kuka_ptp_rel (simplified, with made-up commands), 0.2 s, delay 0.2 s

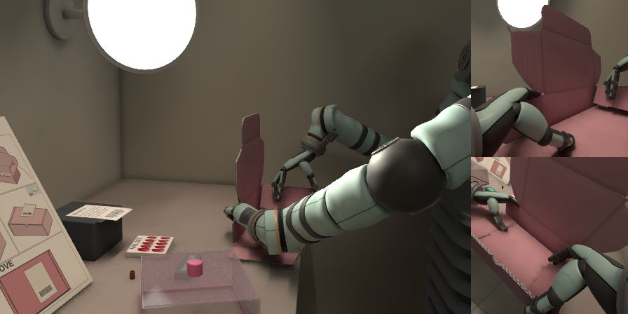R joints 16 31 -5 113 71 -100 58, 453 -230 834, -17 30 -94, 99 6 -16, 79, tips 13 -7 104, 18 84 106, 4 87 105. L joints 60 26 -83 65 60 19 43, 545 -70 804, 1 -82 -57, -87 28 -41, 64, tips 20 -3 105, 18 -81 105, 3 -79 105. Torso joints 248. Base. Camera 424 884 1120, 16 -97 -17, -99 -17 3

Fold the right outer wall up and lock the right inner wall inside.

R: PTP_REL {A1 3.13, A2 1.30, A3 -0.37, A4 -4.67, A5 7.30, A6 -3.44, A7 -5.80}
R: GRIP(74.2)
R: SET_middle({middle_x 0.4, middle_y -1.3, middle_z 0.3})
L: PTP_REL {A1 -0.05, A2 0.02, A3 0.07, A4 0.07, A5 0.01, A6 -0.05, A7 -0.07}
L: GRIP(67.2)
